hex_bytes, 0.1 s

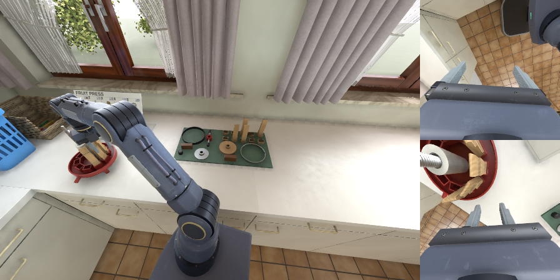R -498 495 428, 0 100 0, 75 0 66, 42. L -503 279 -106, 1 100 0, 86 -1 -51, 110. Base. Head -74 46. Camera 663, 0 72 69, 100 0 0

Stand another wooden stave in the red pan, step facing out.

8079738077F980D9789DC800800800800800800000800800800800800
